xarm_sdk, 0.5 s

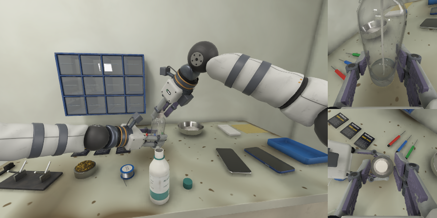R 598 -56 189, 59 37 -71, 62 -77 12, 43. L 632 -45 86, 58 -76 -28, -81 -51 -29, 48. Camera 147 -12 308, 97 -12 -23, -12 -99 0
right.set_servo_cartesian([598.4, -56.3, 189.2, 170.8, -43.6, 45.2])
right.set_gripper_position(304)
left.set_servo_cartesian([631.6, -44.6, 85.6, -134.3, -66.1, -100.8])
left.set_gripper_position(341)

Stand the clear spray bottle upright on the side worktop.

right.set_servo_cartesian([576.3, -60.9, 190.8, 168.3, -27.8, 43.0])
left.set_servo_cartesian([623.5, -47.0, 91.5, -117.1, -60.9, -116.0])
left.set_gripper_position(289)
